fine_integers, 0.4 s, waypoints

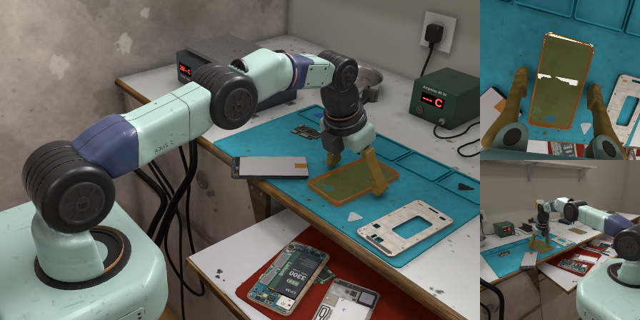R 554 -13 783, 34 -1 -94, -5 -100 0, 100. Camera -74 -507 1283, 51 68 -52, 80 -60 -1
55375,-1347,78269,30861,-755,5463,10000

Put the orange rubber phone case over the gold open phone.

55380,-1348,78232,30866,-757,5461,7500
